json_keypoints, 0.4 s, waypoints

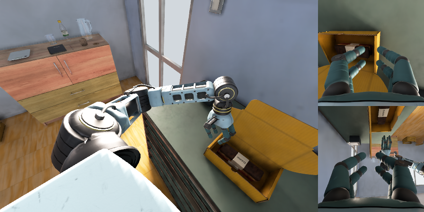R 586 -129 1139, -1 82 -57, -100 -1 1, 20, tips 19 -18 131, 19 18 131, -19 17 131, -19 -18 131. L 469 133 944, 0 -26 -97, 0 97 -26, 26, tips 19 21 131, 19 -21 131, -19 -21 131, -19 21 131. Base. Head 52 46. Camera 104 64 1416, 42 55 -72, 79 -61 0
{"right": {"points": [588.0, -227.4, 1208.0, 606.2, -128.8, 1139.1, 566.6, -129.2, 1139.5], "thumb": [18.8, -18.2, 131.1], "index": [18.6, 17.7, 131.1], "middle": [-18.6, 17.4, 130.8], "ring": [-18.6, -17.6, 130.8]}, "left": {"points": [469.0, 164.1, 1060.3, 468.9, 155.3, 938.5, 468.8, 111.2, 950.3], "thumb": [18.5, 20.8, 131.4], "index": [18.6, -21.1, 131.0], "middle": [-18.6, -20.9, 131.0], "ring": [-18.6, 20.8, 131.0]}, "base": [0.0, 0.0, 0.000], "head": [0.909, 0.803]}

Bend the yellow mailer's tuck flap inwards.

{"right": {"points": [588.7, -228.1, 1207.5, 607.0, -129.5, 1138.7, 567.3, -129.8, 1139.1], "thumb": [18.8, -18.4, 131.2], "index": [18.6, 17.6, 130.9], "middle": [-18.6, 17.8, 130.9], "ring": [-18.6, -18.0, 130.9]}, "left": {"points": [469.4, 163.6, 1060.3, 469.1, 154.8, 938.5, 469.1, 110.8, 950.1], "thumb": [18.5, 21.0, 131.5], "index": [18.6, -20.7, 131.1], "middle": [-18.6, -21.0, 131.1], "ring": [-18.6, 20.9, 131.1]}, "base": [0.3, -0.9, 0.012], "head": [0.907, 0.803]}
